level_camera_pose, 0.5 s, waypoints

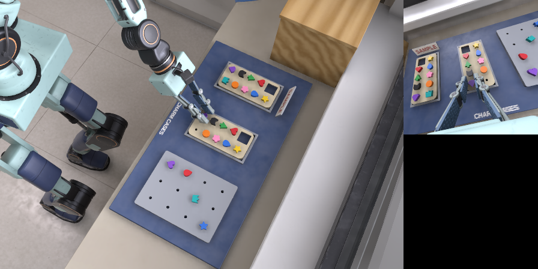R 27 1047 540, 52 80 -28, -48 0 -88, 20. Camera 1098, 2 91 41, 100 -2 0
R507762385552580472452500412020

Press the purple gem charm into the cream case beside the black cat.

R507765385552581472453500412000
